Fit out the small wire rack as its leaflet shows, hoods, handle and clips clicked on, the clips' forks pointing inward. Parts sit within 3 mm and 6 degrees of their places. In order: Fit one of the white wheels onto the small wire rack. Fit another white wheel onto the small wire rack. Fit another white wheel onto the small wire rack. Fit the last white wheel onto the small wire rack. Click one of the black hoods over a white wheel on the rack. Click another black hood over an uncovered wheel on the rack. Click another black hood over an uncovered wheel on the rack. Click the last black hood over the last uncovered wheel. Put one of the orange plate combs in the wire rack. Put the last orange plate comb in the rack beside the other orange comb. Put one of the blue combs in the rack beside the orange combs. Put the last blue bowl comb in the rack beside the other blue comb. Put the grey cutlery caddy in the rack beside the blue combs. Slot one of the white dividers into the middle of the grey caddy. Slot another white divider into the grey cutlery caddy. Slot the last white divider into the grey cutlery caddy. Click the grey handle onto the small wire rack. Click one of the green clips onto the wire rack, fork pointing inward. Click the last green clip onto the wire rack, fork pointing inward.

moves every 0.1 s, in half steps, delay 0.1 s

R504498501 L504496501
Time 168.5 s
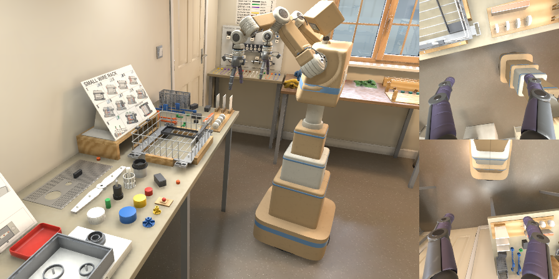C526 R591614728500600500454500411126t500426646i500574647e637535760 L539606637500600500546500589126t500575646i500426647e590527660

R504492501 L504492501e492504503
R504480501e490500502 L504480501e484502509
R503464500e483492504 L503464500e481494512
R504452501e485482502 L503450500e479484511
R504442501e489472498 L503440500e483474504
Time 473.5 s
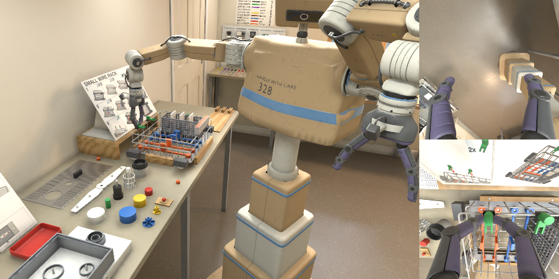C526 R419646589500600498532502595012t500484645i500513646e467557604 L588584381501600500432500573126t500575646i500426647e579511434

R504502501t500514494i500480490
R504506501t500518492i500475487
R504510501i500475487
R503514500
R503516500
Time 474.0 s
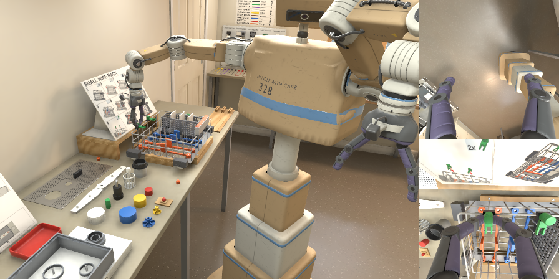C526 R419647589500600497532503595010t500485645i500512644e467557604 L588584381501600500432500573126t500575646i500426647e579511434

hold
R500504500
R500496500
R500490500
R500486500
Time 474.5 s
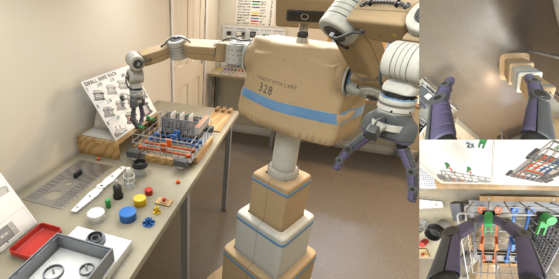C526 R419647589500600498532502595009t500485645i500511644e467558604 L588584381501600500432500573126t500575646i500426647e579511434

hold
R501488501
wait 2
Rt500514494i500480491
Rt500505498i500492497
Rt500499500i500501500
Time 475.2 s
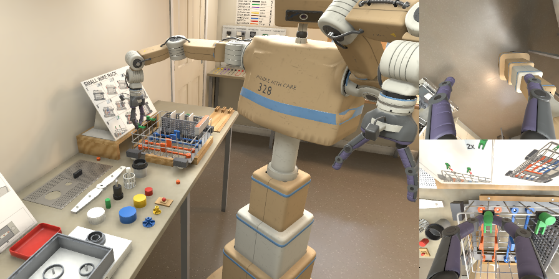C526 R419647589500600498532502595010t500485645i500511645e468557604 L588584381501600500432500573126t500575646i500426647e580511434

Rt500497500i500503500
Rt500496499i500505499
Rt500485500i500517500
Ri500517500
Rt500491500i500513501
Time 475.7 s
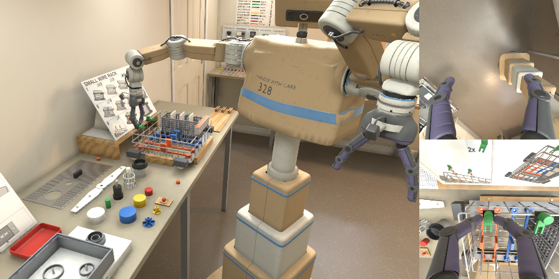C526 R419646589500600498532502595023t500478645i500517645e468557604 L588584381501600500432500573126t500575646i500426647e580511434

Rt500498500
hold
R504494498
R504484498
R505472497
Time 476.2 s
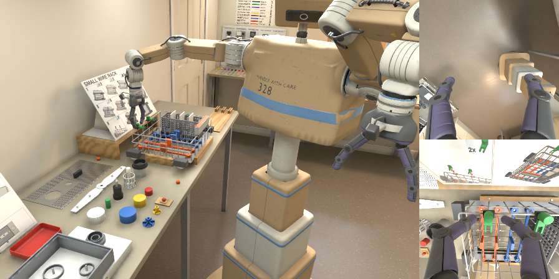C526 R419645589500600498532502595044t500469646i500530646e468557604 L588584381501600500432500573126t500575646i500426647e579511434

R516452482501496499500
R526434462501490499500
R538426446501484501500
R546430434501482501500
R553434426501480499500
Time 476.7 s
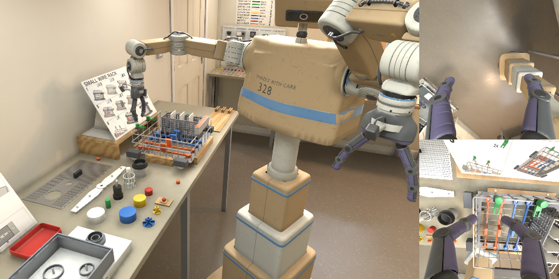C526 R424632580499600498524502597044t500469646i500530646e469553607 L588584381501600500432500573126t500575646i500426647e580511434

R554438425503480497500
R551444428503480497500
R549448434501482499500
R538462451500486497500
R525474469500492497500
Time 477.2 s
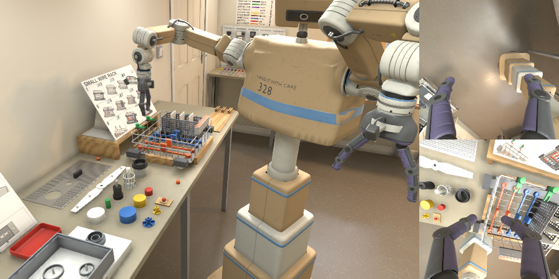C526 R436618562499600500507500600044t500469646i500530646e469540603 L588584381501600500432500573126t500575646i500426647e579511434

R515486484500496497500
hold
hold
hold
hold
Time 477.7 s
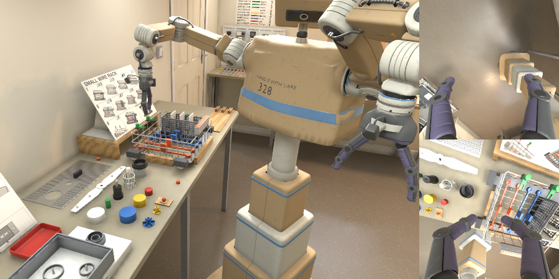C526 R438616559500600500505500600044t500469646i500530646e468537601 L587584381501600500432500573126t500575646i500426647e579511434

hold
hold
hold
hold
hold
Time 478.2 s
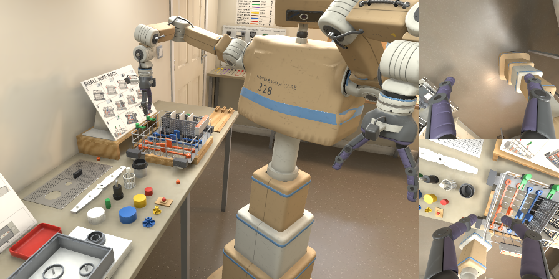C526 R438616559500600500505500600044t500469646i500530646e468537600 L588584381501600500432500573126t500575646i500426647e579511434

hold
hold
hold
hold
hold
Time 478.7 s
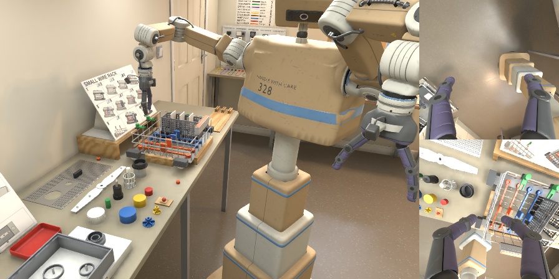C526 R438616559500600500505500600044t500469646i500530646e468537600 L588584381501600500432500573126t500575646i500426647e579511434

done
